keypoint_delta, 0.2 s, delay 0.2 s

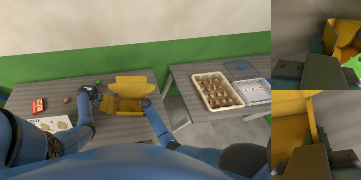R 95 864 402, 10 89 44, 99 -11 0, 19. L -251 849 408, 57 82 6, 82 -57 -2, 0. Base. Camera 1668, 0 85 53, 100 0 0

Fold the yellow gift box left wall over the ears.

R500511498505497504496497504 L512476483497494538497494538 B500500500
